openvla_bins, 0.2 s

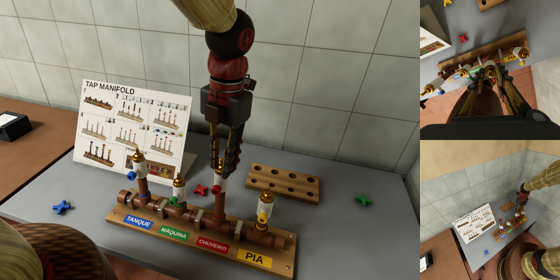R 27 52 606, -2 82 57, 80 35 -48, 27. Base. Camera 638, 2 -82 -57

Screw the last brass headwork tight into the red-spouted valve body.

128 128 128 127 130 128 78 128 128 128
